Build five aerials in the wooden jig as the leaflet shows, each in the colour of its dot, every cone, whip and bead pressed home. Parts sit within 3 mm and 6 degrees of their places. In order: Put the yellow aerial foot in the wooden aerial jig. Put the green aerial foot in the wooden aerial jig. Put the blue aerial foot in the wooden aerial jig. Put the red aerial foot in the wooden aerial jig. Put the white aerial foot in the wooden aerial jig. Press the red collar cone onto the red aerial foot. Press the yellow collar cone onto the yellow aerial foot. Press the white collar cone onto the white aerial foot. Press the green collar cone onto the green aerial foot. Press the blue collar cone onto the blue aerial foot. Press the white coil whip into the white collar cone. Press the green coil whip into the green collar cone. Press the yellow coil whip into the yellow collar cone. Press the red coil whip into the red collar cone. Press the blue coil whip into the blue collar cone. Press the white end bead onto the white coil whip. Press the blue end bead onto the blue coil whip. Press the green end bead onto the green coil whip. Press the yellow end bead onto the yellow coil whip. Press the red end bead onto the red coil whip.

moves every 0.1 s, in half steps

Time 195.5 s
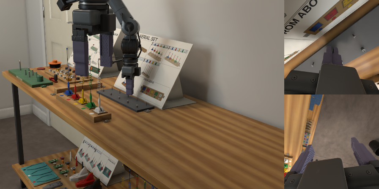C517 R475546446500600500461500408094e390501477 L486616637500600500476500403004e448482647

L480450493
L461434489
L444426482e485432571
L433424476
L429426475
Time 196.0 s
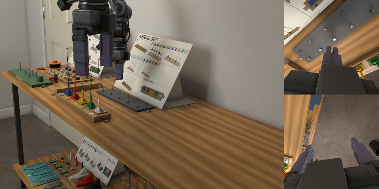C517 R475546446500600500461500408094e390501477 L472596633500600500476500403004e444467664

L427428474
L428430473
L428432473
L426432473
L424434475
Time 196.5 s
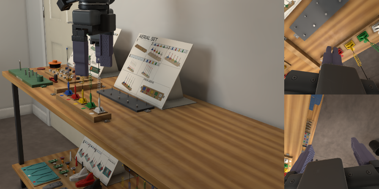C517 R475546446500600500461500408094e390501477 L452577625500600500476500403004e442450674

L423436473
L421438472
L426444473
L439464478
L457484484500498500500
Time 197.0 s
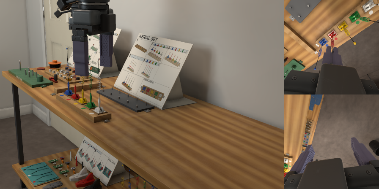C517 R475546446500600500461500408094e390501477 L434563619500600500476500403004e441441677

L477496491
hold
hold
L500500500
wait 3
L496502502
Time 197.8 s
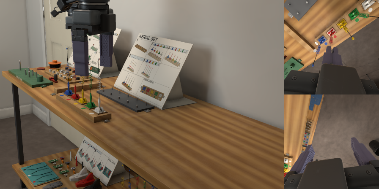C517 R475546446500600500461500408094e390501477 L432563618500600500477500403004e441442678

L490506503
L492506501
L497506500
L500506500
L500506500
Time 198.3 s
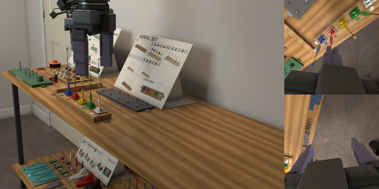C517 R475546446500600500461500408094e390501477 L430565618500600500477500403004e440443678

L500506500
L500506500
L500504500
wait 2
L500500500
L500496500
L500494500
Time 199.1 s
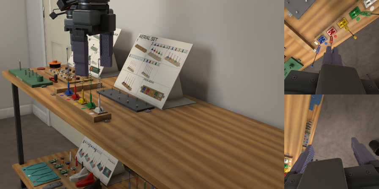C517 R475546446500600500461500408094e390501477 L430565618500600500477500403004e440443678

hold
L501500498
L501504498
L502506501
L500506500
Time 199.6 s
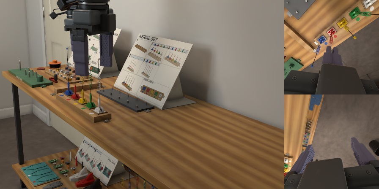C517 R475546446500600500461500408094e390501477 L431565618500600500477500403004e440443677

L500504500
L500502500
hold
hold
L500508500
